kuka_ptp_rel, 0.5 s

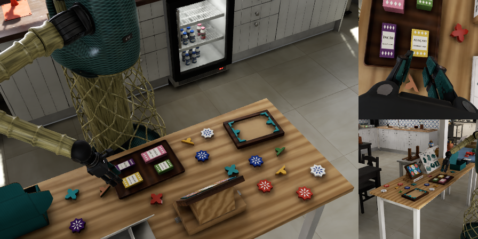R joints 127 90 21 120 -92 -40 -33, 523 -454 853, 23 35 -91, 84 -54 0, 35. Torso joints 764. Base. Camera 1427 -950 2134, -50 51 -70, 75 66 -6

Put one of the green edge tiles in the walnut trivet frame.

PTP_REL {A1 -0.97, A2 15.96, A3 3.69, A4 2.46, A5 -9.27, A6 3.89, A7 10.40}
